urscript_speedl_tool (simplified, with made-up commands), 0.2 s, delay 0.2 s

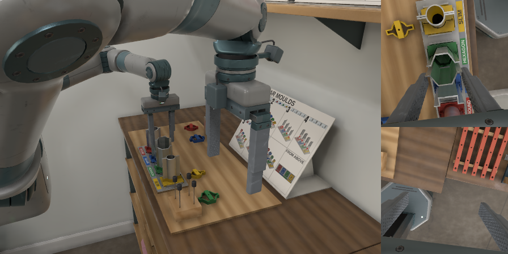R 70 296 489, 0 100 0, 42 0 -91, 128. L -114 505 1031, -1 100 0, -94 0 -34, 61. Base. Camera 638, -1 41 91, 100 2 0

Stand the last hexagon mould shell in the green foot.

right: speedl(in_tool([0.000, 0.000, 0.000, 0.00, 0.00, 0.00]), a=5)
right: rq_move(0)
left: speedl(in_tool([-0.002, 0.000, 0.001, 0.00, 0.00, 0.00]), a=5)
left: rq_move(152)
set_base([0.000, 0.000, 0.00])
